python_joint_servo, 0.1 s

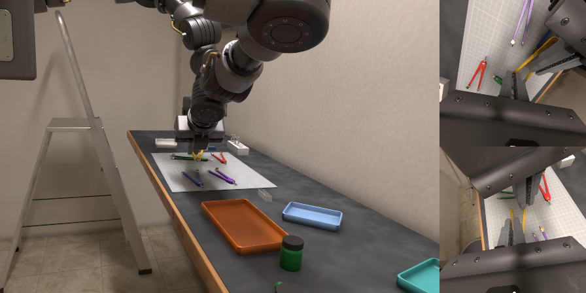R joints 82 30 -115 112 -15 -15 -99, 488 -8 60, 21 71 -67, 96 -28 1, 5. L joints 104 -5 -129 85 -51 17 -88, 532 23 69, 0 0 -100, -100 -1 0, 7. Torso joints 743. Base. Camera 105 -786 257, 50 84 -21, 87 -50 6
right.servo_j([1.437, 0.521, -2.007, 1.950, -0.262, -0.268, -1.730])
right.gripper.move(0.005)
left.servo_j([1.823, -0.083, -2.255, 1.489, -0.881, 0.304, -1.537])
left.gripper.move(0.007)
torso.move(0.743)
base.move(0.000, 0.000, 0.000)

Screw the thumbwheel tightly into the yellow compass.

right.servo_j([1.437, 0.521, -2.007, 1.949, -0.262, -0.265, -1.730])
right.gripper.move(0.000)
left.servo_j([1.823, -0.083, -2.256, 1.490, -0.878, 0.303, -1.546])
left.gripper.move(0.000)
